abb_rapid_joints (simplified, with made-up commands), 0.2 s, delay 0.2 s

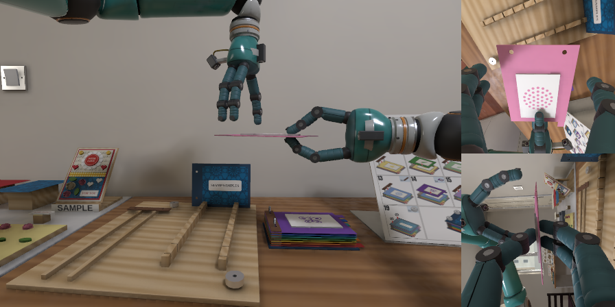R joints 90 3 -7 39 103 -76 100, 587 202 214, -21 98 1, 0 1 -100, 0, tips 0 -9 145, 12 8 146, -12 8 146. L joints 122 74 -79 80 -74 100 42, 566 299 253, 0 -1 -100, 99 13 0, 126, tips 0 73 146, 12 -72 147, -12 -71 147. Torso joints 400. Base. Head 36 4. Camera 172 53 212, 81 58 -8, 58 -81 0
T_ROB_R: MoveAbsJ [90.0,3.2,-6.8,39.0,103.3,-76.4,99.9], v10, fine, tool0;
T_ROB_R: g_MoveTo 0.0;
T_ROB_R: Set_thumb [0.0,-8.5,145.1];
T_ROB_R: Set_index [11.5,7.8,146.2];
T_ROB_R: Set_middle [-11.5,8.2,146.0];
T_ROB_L: MoveAbsJ [122.4,73.8,-78.6,79.8,-74.4,100.4,42.3], v10, fine, tool0;
T_ROB_L: g_MoveTo 126.1;
T_ROB_L: Set_thumb [0.0,72.6,145.5];
T_ROB_L: Set_index [11.5,-71.5,146.5];
T_ROB_L: Set_middle [-11.5,-71.5,146.6];
Set_torso [399.7];
Set_base [0.0,0.0,0.0];
Set_head [35.5,4.4];

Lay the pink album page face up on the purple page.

T_ROB_R: MoveAbsJ [90.1,3.1,-6.8,39.0,103.3,-76.4,99.7], v10, fine, tool0;
T_ROB_R: Set_thumb [0.0,3.2,139.7];
T_ROB_R: Set_index [11.5,-0.7,142.6];
T_ROB_R: Set_middle [-11.5,-1.5,141.5];
T_ROB_L: MoveAbsJ [121.6,73.8,-78.7,80.2,-74.7,99.6,42.4], v20, fine, tool0;
T_ROB_L: g_MoveTo 125.8;
T_ROB_L: Set_thumb [0.0,73.1,145.9];
T_ROB_L: Set_index [11.5,-71.5,146.8];
T_ROB_L: Set_middle [-11.5,-71.6,146.6];
Set_base [0.1,-0.2,0.0];
